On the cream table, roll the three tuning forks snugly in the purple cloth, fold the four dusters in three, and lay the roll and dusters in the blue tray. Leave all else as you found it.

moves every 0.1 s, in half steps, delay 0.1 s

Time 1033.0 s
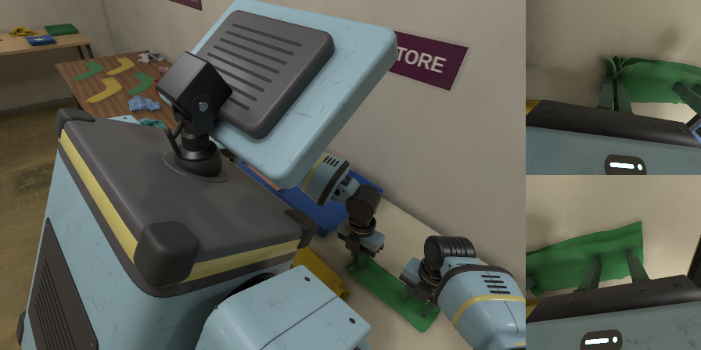C538 R597679343501600500566499425043e585616268 L568678375512598487565482426005e496607418

R503508497
hold
R503506497
hold
hold
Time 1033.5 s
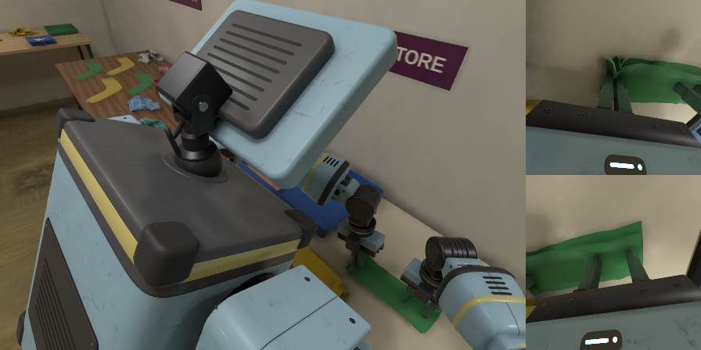C538 R597679343501600500566499425043e585616268 L568678375512598487565482426005e496607418

hold
R501498497
R501492497498500501507
R506490493
R508492493497500499500
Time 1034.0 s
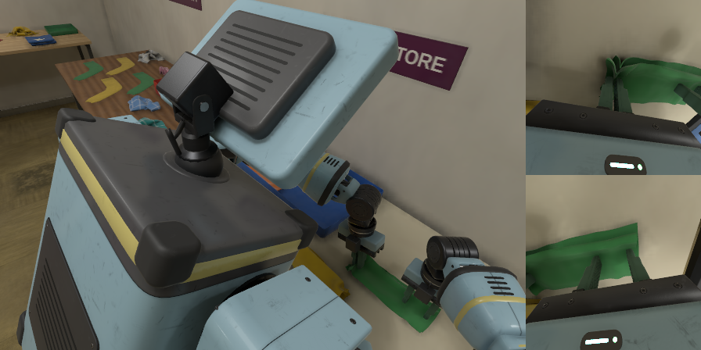C538 R598678342501600499566498425050e586616268 L568678375512598487565482426005e496607418

R506502493
R501510497
hold
hold
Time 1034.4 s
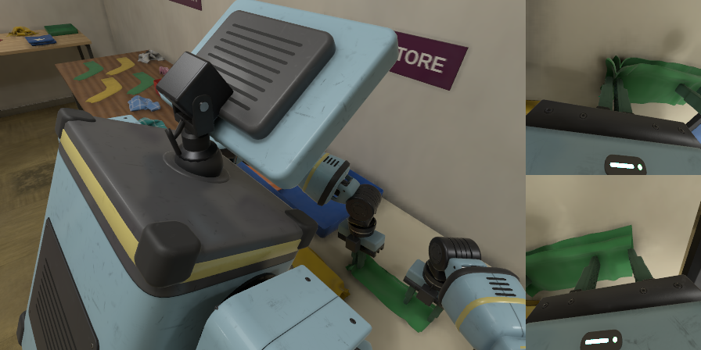C538 R598679341501600498566498425050e585616267 L568678375512598487565482426005e496607418

hold
R500502500
R500506500
R500510500
R500510500
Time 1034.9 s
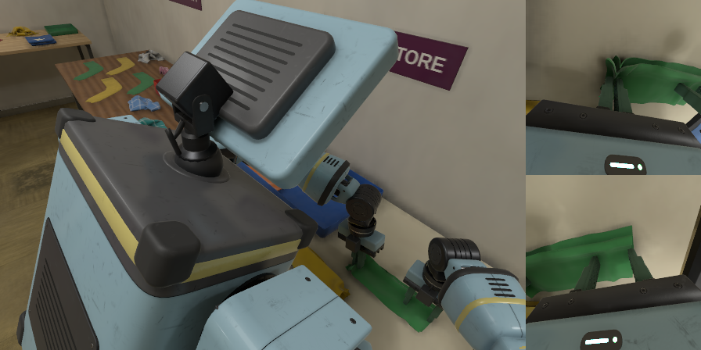C538 R598679341501600498566498425050e585616267 L568678375512598487565482426005e496607418

hold
hold
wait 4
R500508500500500500494
R499508503
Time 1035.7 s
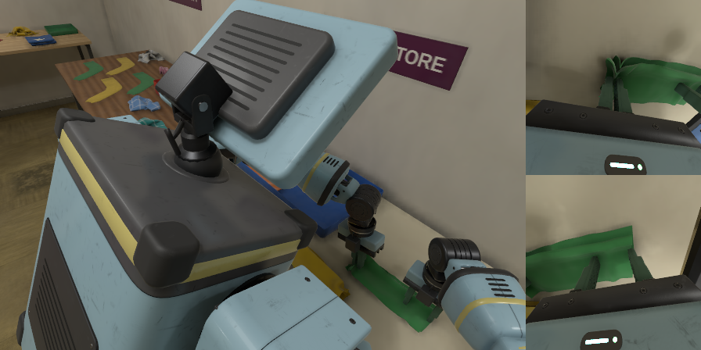C538 R598679341501600498566498425044e585616267 L568678375512598487565482426005e496607418

R497508503498500501494
R495508504
R495510504500500500495
R495508504
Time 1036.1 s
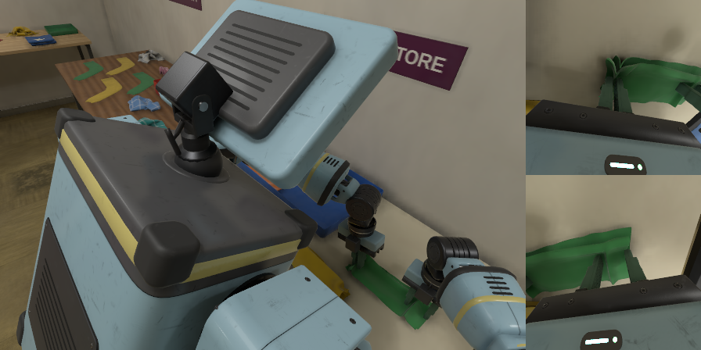C538 R598679342502600498566497425033e585616268 L568678375512598487565482426005e496607418

R495508504500500500494
R493508505
R495508504499500503494
R493510505
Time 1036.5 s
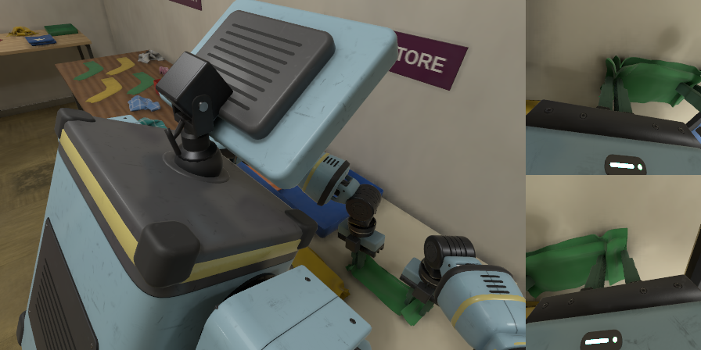C538 R597679343502600498566497425022e586617269 L568678375512598487565482426005e496607418

R493508505500500500494
R493508505
R493510505501500502494
R493510505
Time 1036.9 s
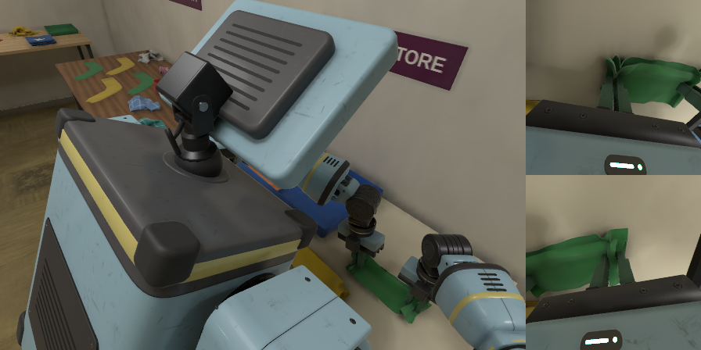C538 R596679344502600498566497425012e586617270 L568678375512598487565482426005e496607418

R495508504500500500496
R493508505
R493510505
R493508505
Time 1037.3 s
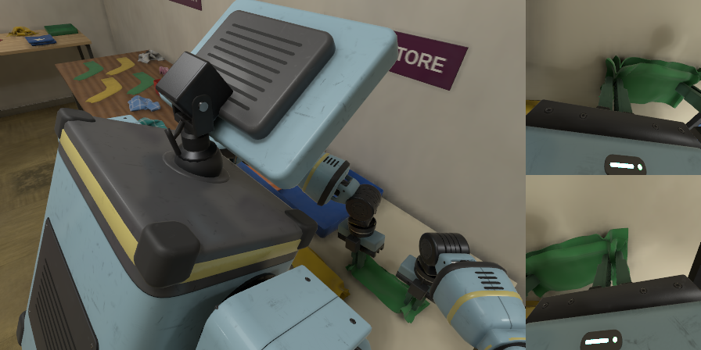C538 R595679345502600498566497425010e586617271 L568678375512598487565482426005e496607418

R495508504499498503497
hold
R498510501501500502497
hold
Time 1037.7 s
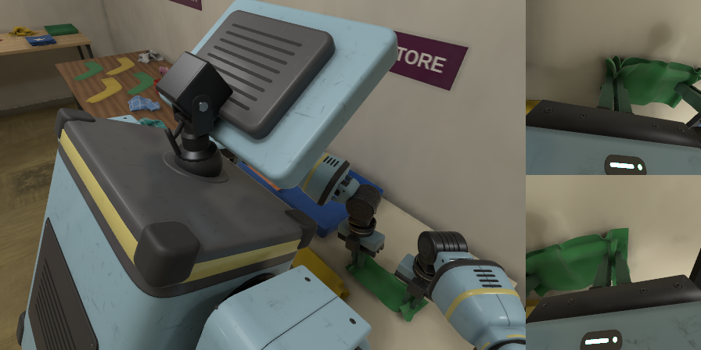C538 R595679346501600498567497425009e586617271 L568678375512598487565482426005e496607418

R497508499
hold
hold
R498498501504500505500 L502492499
R496486501511500511500 L504482499
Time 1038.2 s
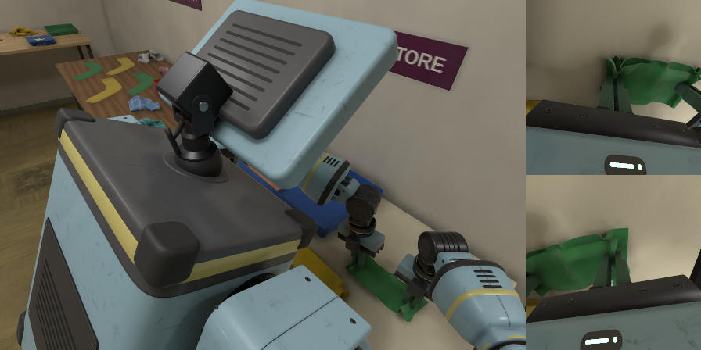C538 R594679346499600500567501425009e586617271 L569677375512598487565482426005e496607418

R496474501516500513500 L504476499498498501500
R496466501516500513500 L503472497
R497466503516500513500 L503468497497500497500
R496466506516500513500 L504466494493500494500
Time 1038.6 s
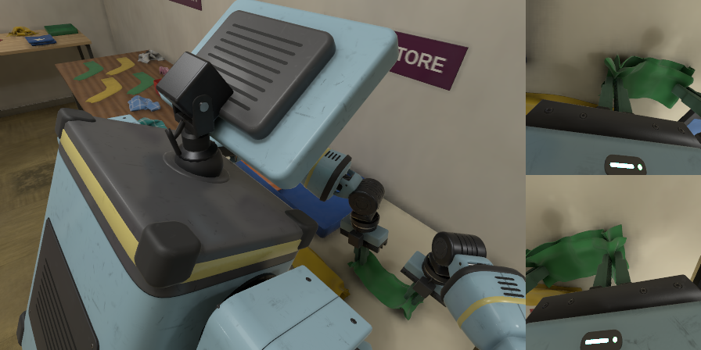C538 R594672346490599512566516426008e585615265 L569671374513598485565480427005e496604419

R495470504513500512500 L503470497491500493500
R497476503510500509500 L502476495491500493500e492488518
R499486503 L501486497
R500496500
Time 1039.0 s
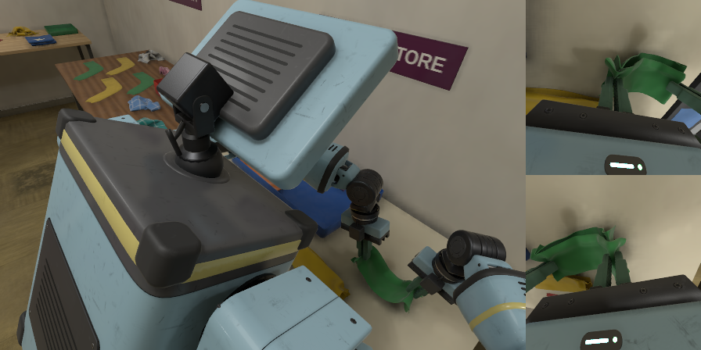C538 R593668347484597518565523427008e585615263 L570666374517597481565474428005e494602422

hold
hold
hold
hold
R498480505503500501500 L500482504499500498500
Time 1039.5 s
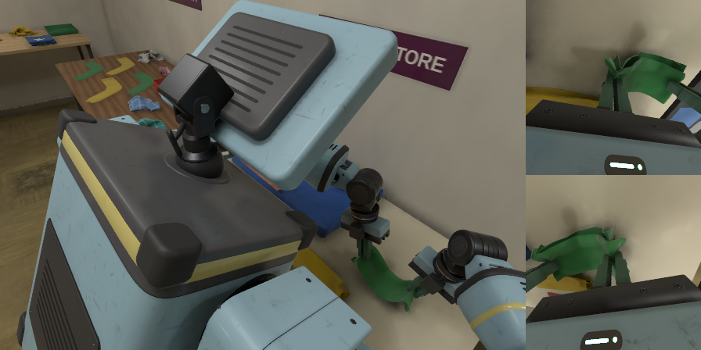C538 R593667347484597518565523427008e585615263 L570666374517597481565474428005e494602422

R496460512505500502500 L500464511498502494500
R493446520505502502500 L498452518497502493500
R490450525506502504500 L496456523496502495500
R490462530 L494464528499502496500
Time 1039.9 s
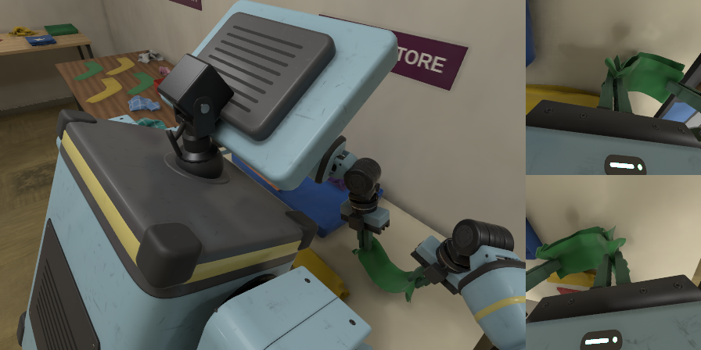C538 R592658351483596522563528428008e586613264 L569657377521595479563470428005e491598427

R489476534504500500500e507490525 L493478533499502496500
R487484544504500499500 L490486542500502496500
R484488553503502497500 L485490551e474488532
R481490563 L482490560503500497500
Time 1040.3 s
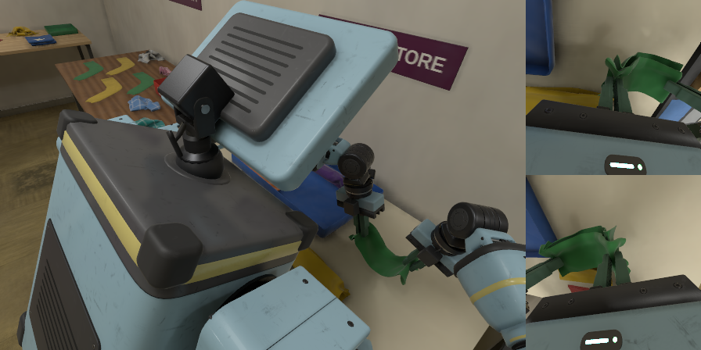C538 R589653362484596524563529428008e587611272 L567653387523595479561469427005e486596433

R479492568503502497500 L482492569
R477494573 L479494574502502499500
R476494576503500497500 L478494577502502499500
R476496578 L477496580
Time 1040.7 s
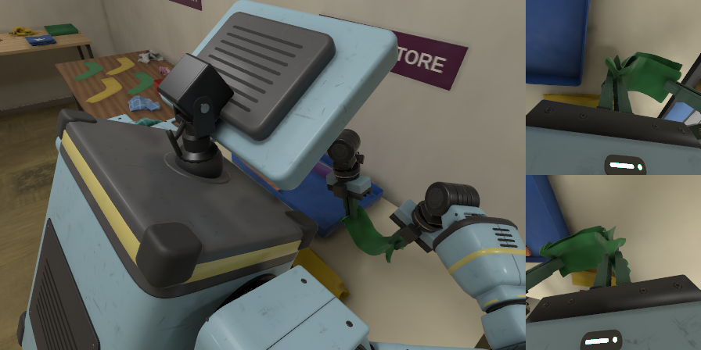C538 R584652375485596526563529428008e588612286 L563652401524595480560469426005e478596441

R476496576503500497500 L476498578501500497500e455498534
R477498573 L477498575503500497500e456496532
R477498573503502497500 L477498575503502497500e459498528
R477500573 L477502575503502497500e461502526
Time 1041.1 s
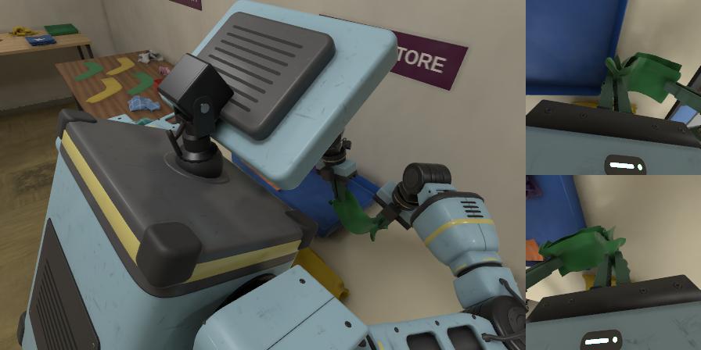C538 R579652392487595527563529428008e585613301 L557652418526595481559469425005e469596448

R474498577503502497500 L478500577
R471502580e474490572 L475502580
R470504582503500497500 L472504584501502497500
R470502584503500497500 L473504585503502497500
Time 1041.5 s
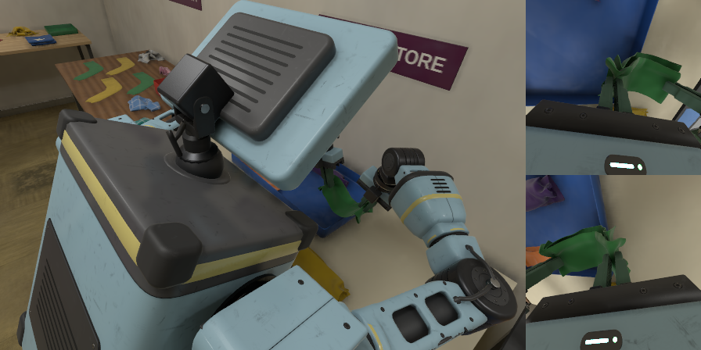C538 R574652409489595529563529428008e580611317 L552652435528594482557469424005e460596453

R470506582503502497500 L472506584
R471504580503502497500 L475504580503500497500
R472506573503502497500 L477506575503500497500
R478506564503502497500 L481506567503502497500e479500508
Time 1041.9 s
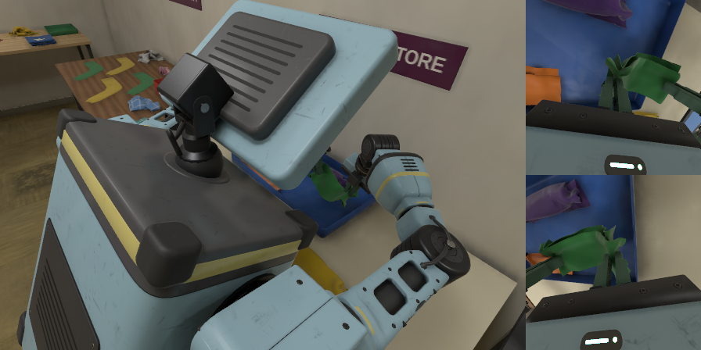C538 R567653426491595530563529428008e570610333 L546653452530594484556469423005e453599456

R484508553504502494500 L484508558503502497500
R492510540504502494500 L490508542505502496500
R496512527502502495500 L494512530505502496500
R502522516500502494500 L501522519508500499500
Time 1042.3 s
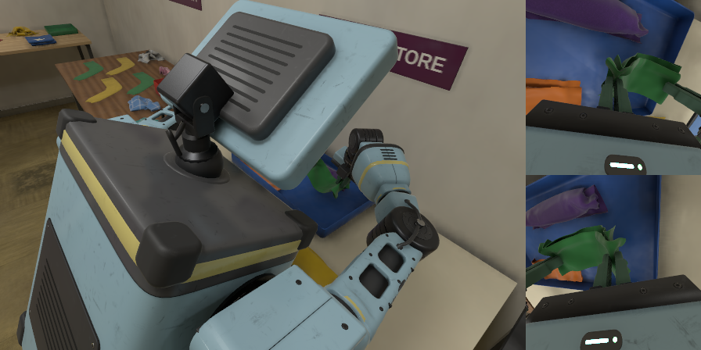C538 R565655435495595532563528427008e563609341 L544655462532594486554470422005e451599457

R505534509494502490500 L504534511510498505500
R507540502491502488500 L504540505513498506500
R506536500492502490500 L501538504511498506500
R504524499 L501524502508498503500
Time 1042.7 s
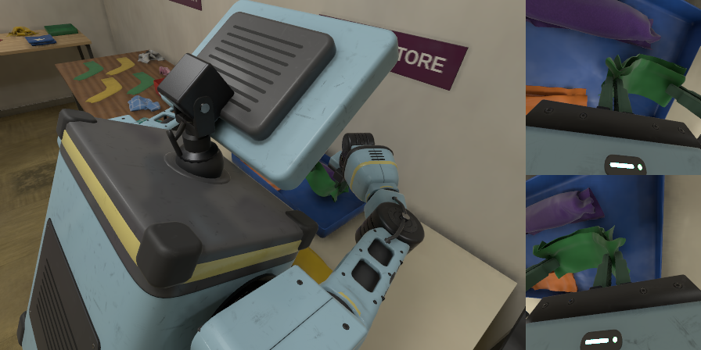C538 R566663436502596527563520425008e559611345 L544663464528596494556478420005e453601456

hold
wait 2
L500500500
hold
R500502500497500499500 L500502500
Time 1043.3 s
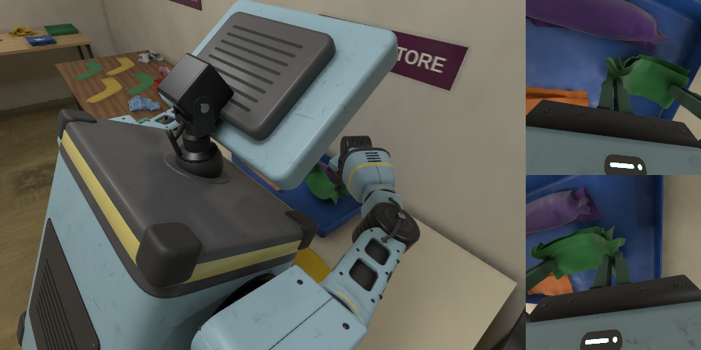C538 R566664436503596527563519425008e559611345 L544664464528596495557479420005e454602455

R501506497495502498500 L498506501501500504500
R502512495492502495500 L497514499505500507500
R505520492488504492500 L497520499509498512500
R505526492486504491500 L497526499512498515500
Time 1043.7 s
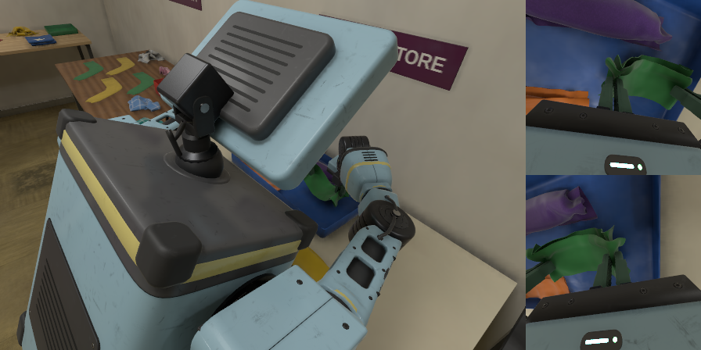C538 R567667435506598521563512423008e556611347 L544667464523597499558485420005e456602454

R504530494480504488500 L497528503515496518500
R502532495478504487500 L496530506517496517500e533496485
R501526497486502492500 L495530504511498511500e522498490
R501524497 L496526501
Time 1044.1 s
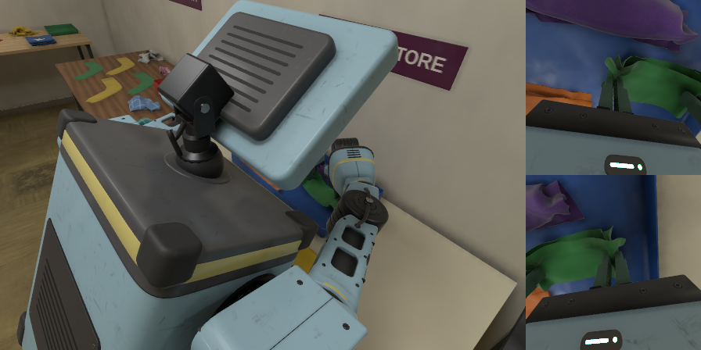C538 R567674434514599508561498421009e545610354 L543674465512599509561499421005e462602452

R501520497 L497522499
R497516499 L499516498
R497508499
hold
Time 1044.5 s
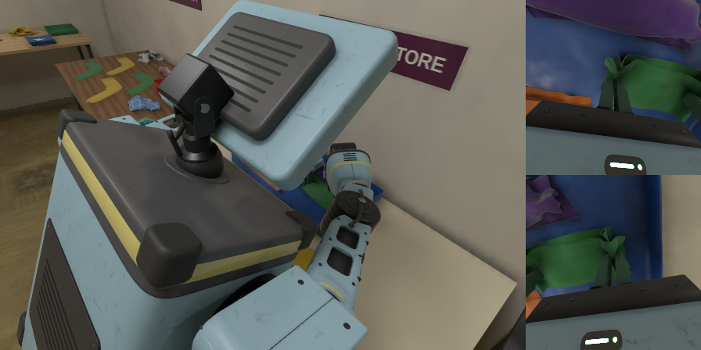C538 R567676433514599508561498421009e544612354 L543676465512599509561499421005e462604452

hold
hold
R500502500 L500502500
R501504502
R501506502 L500504500
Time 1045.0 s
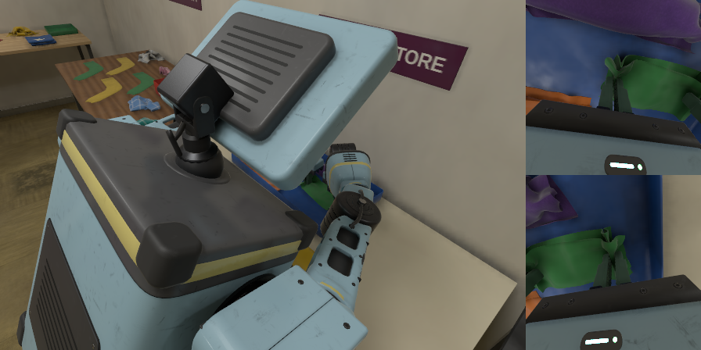C538 R567677433514599508561498421009e544612355 L543677465512599509561499421005e462604452

R500504500
R502504499
R502504499499500498505 L502502499500500500510
R500506500 L501502502500500500506
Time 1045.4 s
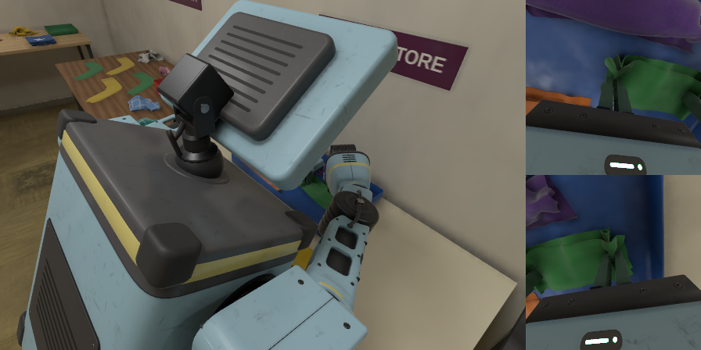C538 R567678433514599508561497421013e543613355 L543677465512599509561499421012e462604451

R502506499500500500503 L499500503500500500503
R506504498 L497500503
R507504495500500500505 L498502505500500500509
R506506493 L496504506
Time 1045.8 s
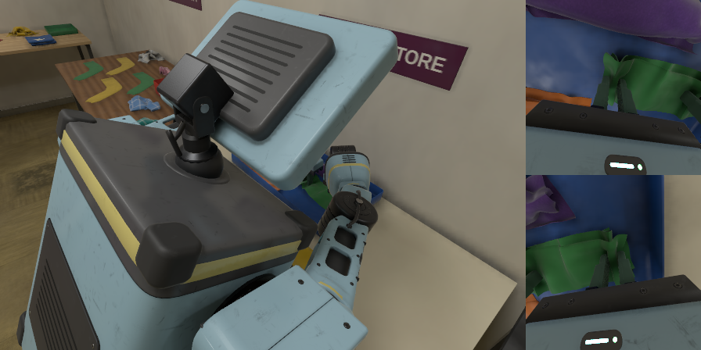C538 R568678433514599508561497421021e544613354 L543677465512599509561499421021e462604452

R504506494500500500506 L496504506500500500505
R506504493 L496502506
R506506493500502500506 L496502506501500502506
R505506492 L496502506
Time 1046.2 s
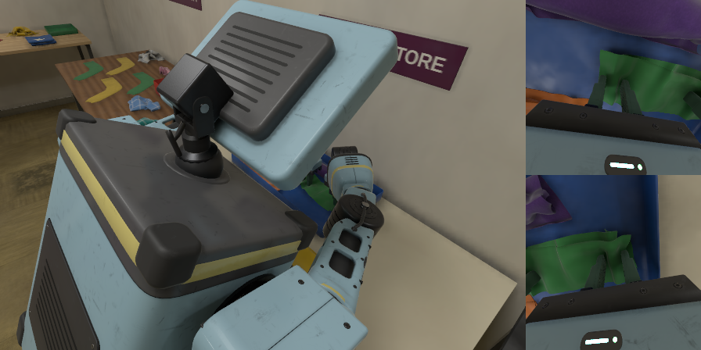C538 R569678432514599508561498421033e546614353 L542678466512599509561500421032e461604452

R503506492498500501506 L498502507500500500505
R505506492 L497502508
R506504493500500500506 L496502506500500500505
R506506493500500500500 L496504506
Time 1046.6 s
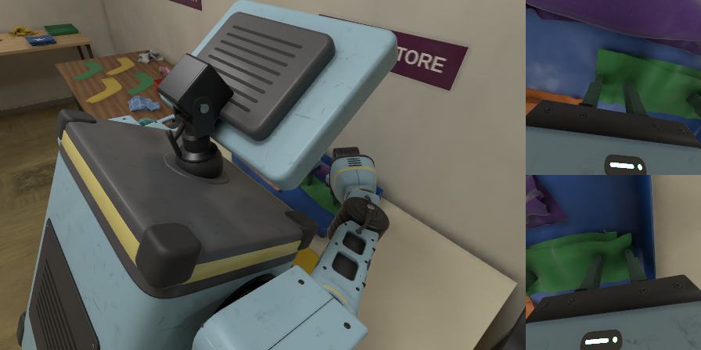C538 R570678430514599508561498421045e549614351 L541678468512599509561500421042e460604452

R504506494 L498504505
R504506494 L498502505
hold
hold
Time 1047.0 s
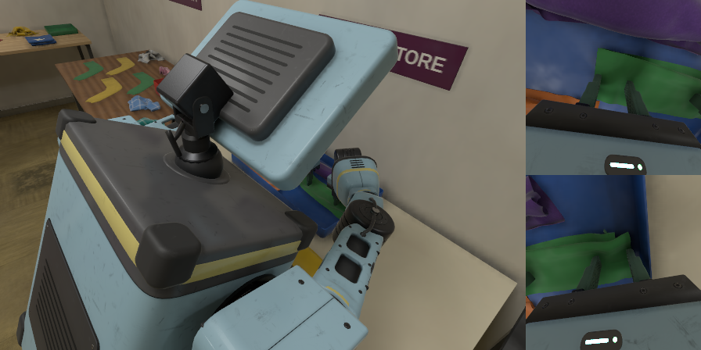C538 R570678430514599508561498421045e550614350 L540678468512599509561500421042e460605452

hold
R501492497 L500490500
R501480497 L500478500
R500468500 L500466500
R497462499 L497462499
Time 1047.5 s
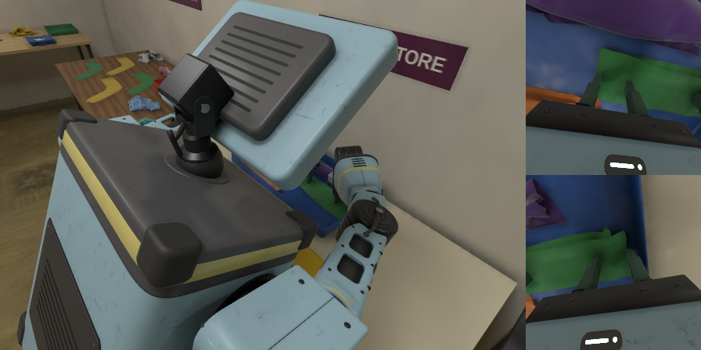C538 R571675430514599508561497421045e552613350 L540674468512599509561500421042e459603453

R495456498 L496460495
R492456495 L493460494
R490462495 L491464493
R492470495 L493470494
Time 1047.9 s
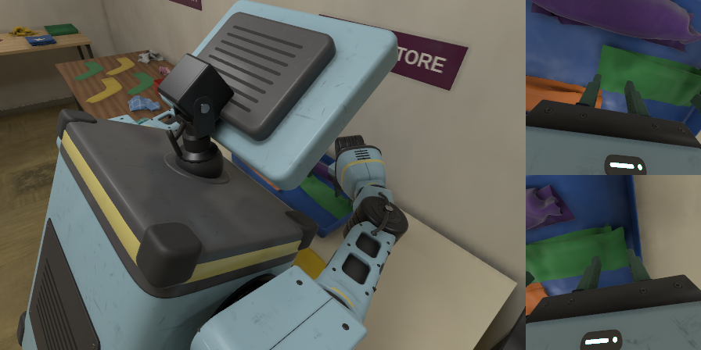C538 R569665429514599508561497421045e555610348 L539665467512599509561500421042e457599454

R494484496 L496484495
hold
hold
hold
R495492481498500501500 L495492481e496488501
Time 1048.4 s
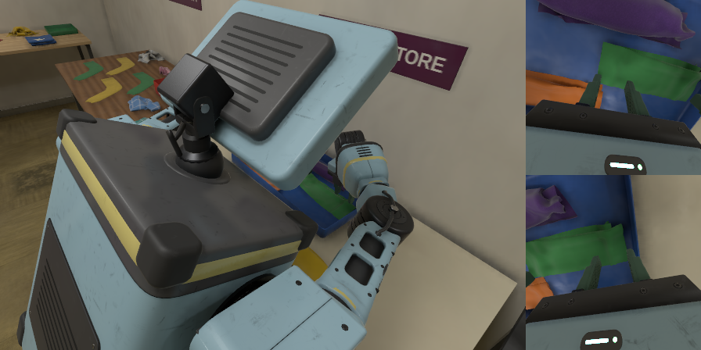C538 R568663428514599508561497421045e556609347 L538663467512599509561500421042e456598455

R489482459497502503500 L491484459499500503503e493482503
R485478439498502505500 L486478441497502503500e491482504
R480482431496502506500 L482482430498502505500e493486503
R478478425496502506500 L482476425497502503500e494484502
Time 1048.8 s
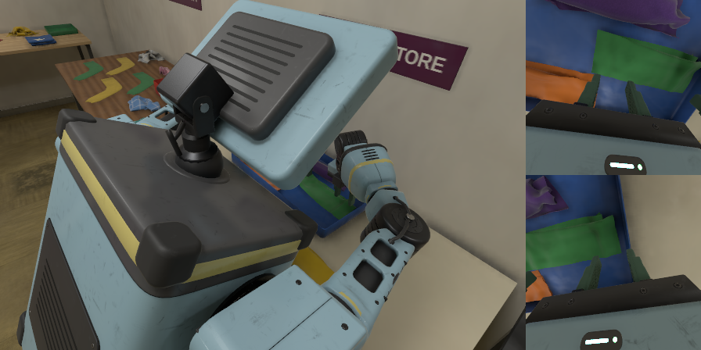C538 R566660419512599506560498420045e566610338 L536660457510599508560500420045e454594455

R475482418496500506503e551504438 L479484418496502506503e498488501
R475484413496502506500e547502437 L479484416496500506500e502488499
R475488413496502506500 L477488412496500506500e506490498
R473492414496502506500 L478492414495502504500e507492497
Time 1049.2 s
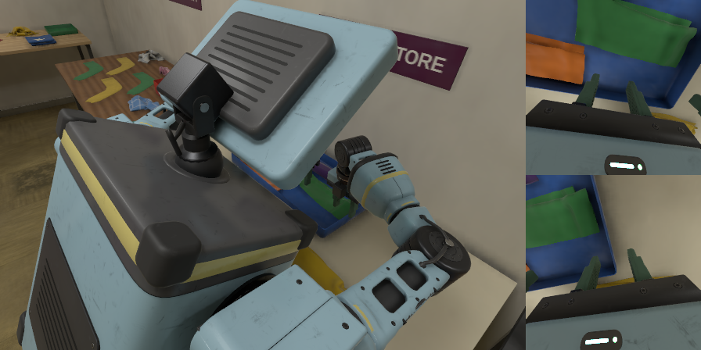C538 R561656401509600504559498419048e576611324 L532656440507600506560500420048e454591455

R471500413496502506500 L476500415495502504500
R469506409496502506500 L474504409497502503500
R467512403495502504500e527500432 L471514402498502505500
R466518400495502504500e527488430 L471518402498502505500
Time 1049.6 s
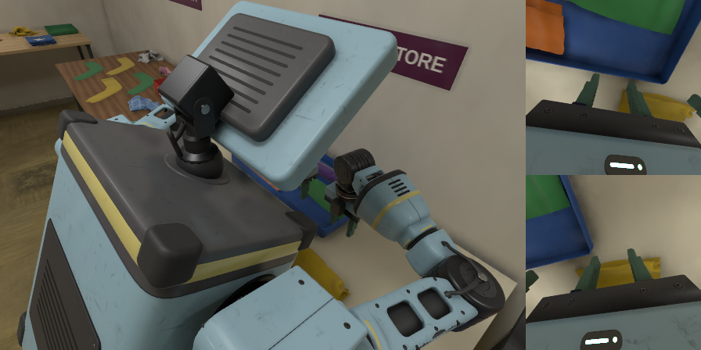C538 R553657380506600501558498419048e582614310 L526657418504600504559500419048e457591454

R467522403e521498432 L470522404497502503500
R470526415496502506500 L472526416495502504500
R476528432 L479528433
R483534451497502503500 L486534452497502503500
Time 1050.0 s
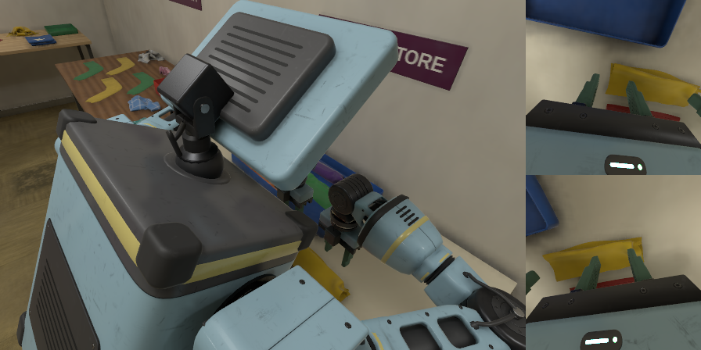C538 R548661363503600500557498418048e586615297 L521661401502600502558500418048e464594451

R488542464497500503500 L491542465
R493544477 L493542477499500503500
R496538484499500503500 L495538482499500503500e512518493
R497522493 L499524492e507508495
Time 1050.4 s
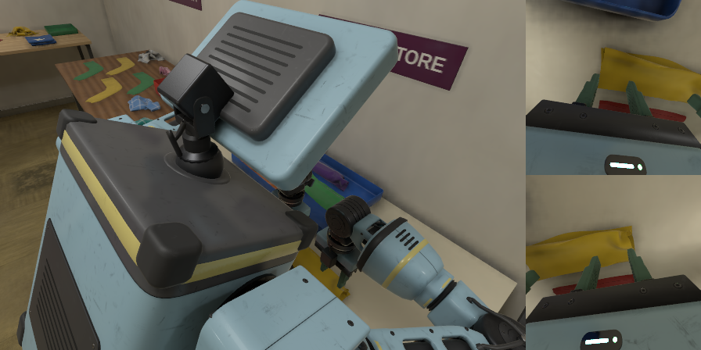C538 R546670356502600498557498418048e585620292 L519669394500600501557500418048e468599449

R499508496
hold
hold
R503508497 L503508497
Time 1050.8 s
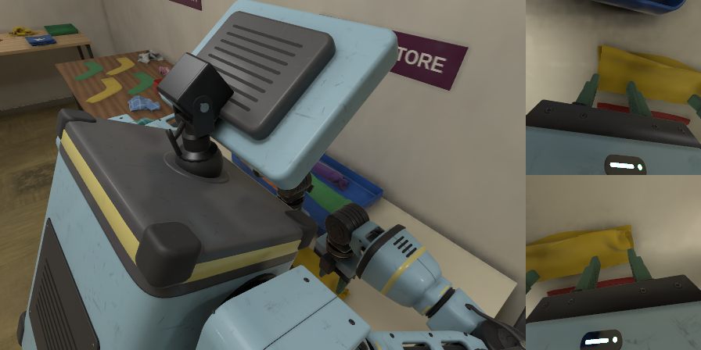C538 R545671355501600498557498418048e585620291 L519672394500600500557500418048e468599448

R506516493 L504516494
R506522493 L504520494
R504520499 L504520499
R502518499 L500520500
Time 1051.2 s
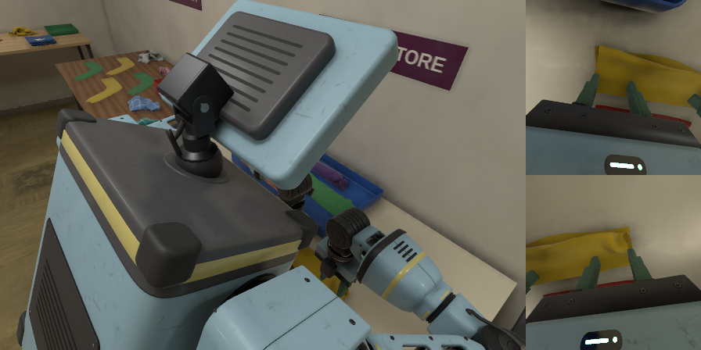C538 R546675354501600498557498418048e585622289 L520675393500600500557500418048e469602447

R500516500 L500516500
R500510500 L500508500
hold
R500500500 L500500500
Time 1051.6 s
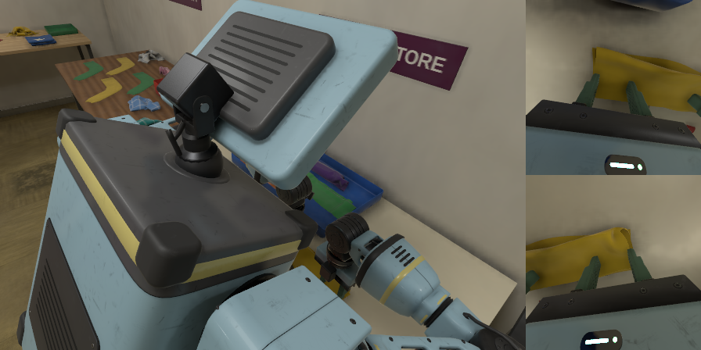C538 R546678354501600498557498418048e584623289 L520678393500600500557500418048e469603447

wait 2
R500502500 L500502500
R500506500 L500506500
R500508500 L500508500
R500508500 L500506500
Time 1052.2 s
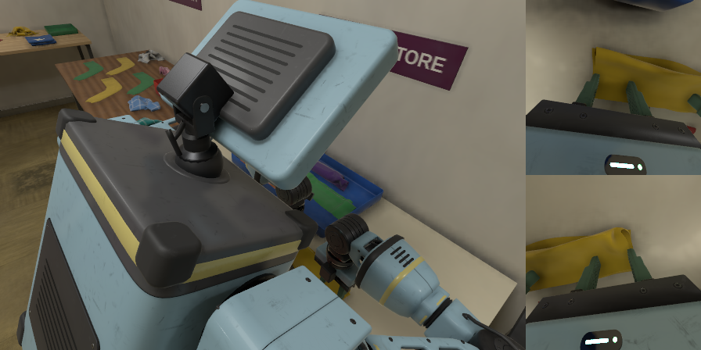C538 R546679354501600498557498418048e584624289 L520679393500600501557500418048e469604447

R500506500500500500497 L500506500
R500506500500500500496 L500506500
R500508500500500500509 L500506500
R500510500
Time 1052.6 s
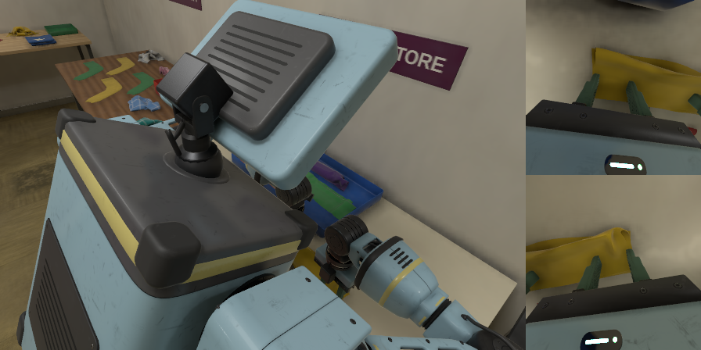C538 R546679354501600498557498418047e584624289 L520679393500600501557501418048e469604447

L500506500
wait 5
R501508497498500501500
L500506500501500502500
R500506500
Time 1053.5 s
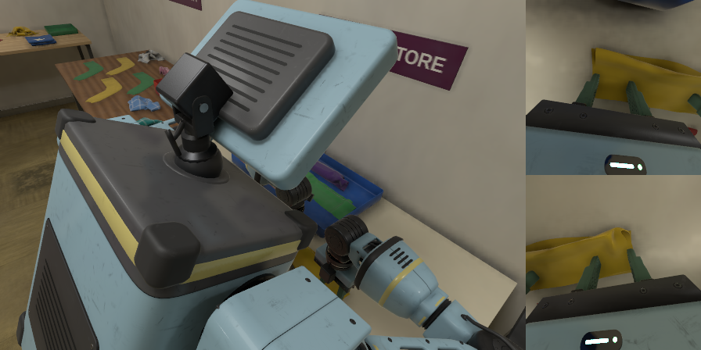C538 R546679354501600498557498418047e584624289 L520679393500600501557501418048e470604447

hold
R500508500
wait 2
R500508500500500500495 L500506500500500500495
R498508501 L501508497
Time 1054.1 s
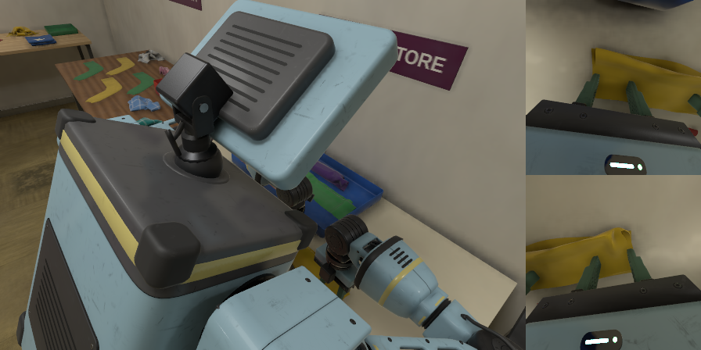C538 R546679354501600498557498418042e584624289 L520679393499600501557502418043e470604447

R499506503498500501494 L503506497500500500494
R497508503 L502506495
R497508503500500500495 L502506495498500501494
R495508504 L504506494
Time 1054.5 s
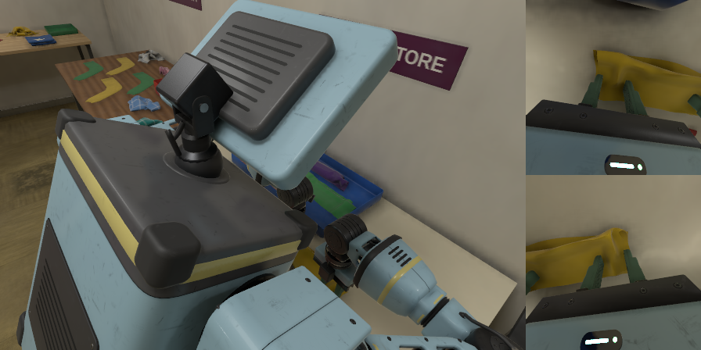C538 R546679355501600498557498418032e584624290 L520679392499600501557501418032e471604446

R497508503500500500494 L504508494500500500495
R498508505 L502506495
R498508505498500501494 L502506495500500500494
R496508506 L502506495
